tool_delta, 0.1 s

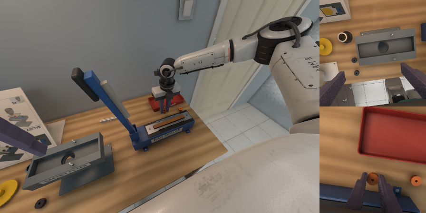R 26 461 400, -3 100 3, 91 2 40, 26. L -338 246 66, 0 100 0, 91 0 41, 128. Base. Head -24 47. Camera 517, 0 73 68, 100 0 0

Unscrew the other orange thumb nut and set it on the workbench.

R498500524500500500474 L500500500 B500500500 E499499
